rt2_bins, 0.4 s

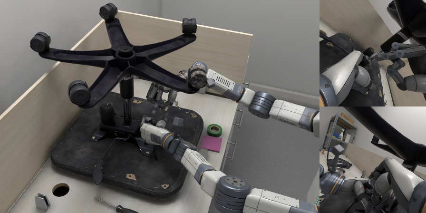R 635 -104 254, 24 68 -70, 55 49 67, 0, tips 21 44 80, 18 48 125, 6 44 74, -10 40 66, -22 39 60. L 661 -151 190, 34 -93 -11, -94 -35 7, 28, tips 15 3 125, 19 -41 67, 6 -40 67, -10 -36 85, -21 -39 84. Camera 344 779 1033, 23 -74 -63, -95 -32 3

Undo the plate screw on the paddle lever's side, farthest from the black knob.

0 128 128 128 128 128 128 255 128 128 128 128 128 128 128 128 128 128 128 128 128 128 128 129 128 135 124 122 131 174 128 128 128 128 128 128 128 128 128 128 128 128 128 128 128
